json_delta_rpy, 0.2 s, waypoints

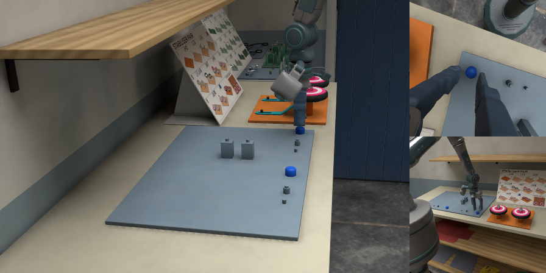R 387 -358 52, 1 1 -100, 34 94 1, 35. Base. Camera 818 1022 536, -10 -93 -34, -99 13 -5

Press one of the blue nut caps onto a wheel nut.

{"arm": {"position": {"x": -0.8, "y": -2.8, "z": -27.6}, "rotation": {"roll": -0.1, "pitch": 0.0, "yaw": -0.4}}, "base": {"forward": 0.1, "left": 0.2, "turn_left": 0.0}}
